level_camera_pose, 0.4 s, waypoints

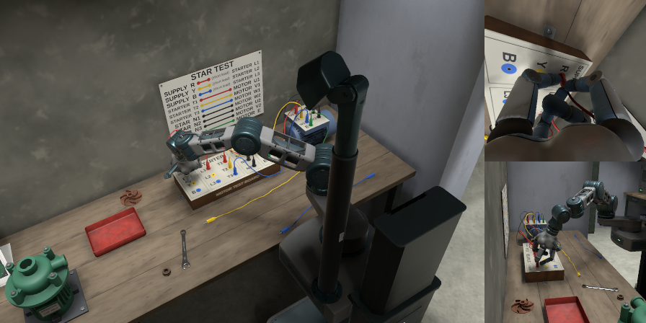R -298 1147 1232, -7 91 42, -12 -42 90, 0, tips 0 -24 158, 11 0 150, 0 -24 98, -7 0 149. Base. Camera 2006, -4 67 74, 100 7 0
R425787558493591542488458590000t500500500i500500500m500500500r500500500 B500500500

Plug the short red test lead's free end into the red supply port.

R425788558494591542487458590000t500489500i513500501r483500503
